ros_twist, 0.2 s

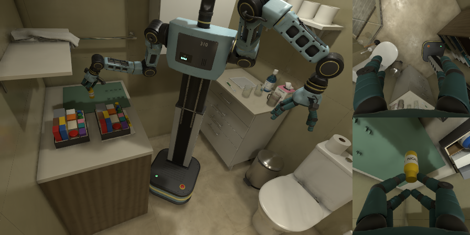R 187 -642 170, 2 -47 -88, 100 5 -1, 17, tips 18 -16 130, 19 17 131, -19 7 128, -19 -9 128. L 326 464 461, 0 0 -100, 0 -100 0, 112, tips 19 66 131, 19 -66 131, -19 -66 131, -19 66 131. Base. Camera 1005 190 863, -75 -19 -64, -35 93 13

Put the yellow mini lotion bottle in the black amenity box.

right_twist: {linear: {x: 0.235, y: 0.004, z: 0.034}, angular: {x: 0.01, y: -0.02, z: -0.06}}
right_gripper: {position: 0.003}
right_thumb: {thumb_x: 0.000, thumb_y: 0.000, thumb_z: 0.000}
right_index: {index_x: 0.000, index_y: 0.000, index_z: 0.000}
right_middle: {middle_x: 0.000, middle_y: 0.000, middle_z: 0.000}
right_ring: {ring_x: 0.000, ring_y: 0.000, ring_z: 0.000}
left_twist: {linear: {x: 0.002, y: -0.001, z: 0.000}, angular: {x: 0.00, y: 0.00, z: 0.00}}
left_gripper: {position: 0.112}
left_thumb: {thumb_x: 0.000, thumb_y: 0.000, thumb_z: 0.000}
left_index: {index_x: 0.000, index_y: 0.000, index_z: 0.000}
left_middle: {middle_x: 0.000, middle_y: 0.000, middle_z: 0.000}
left_ring: {ring_x: 0.000, ring_y: 0.000, ring_z: 0.000}
cmd_vel: {linear: {x: 0.000, y: 0.000}, angular: {z: 0.00}}
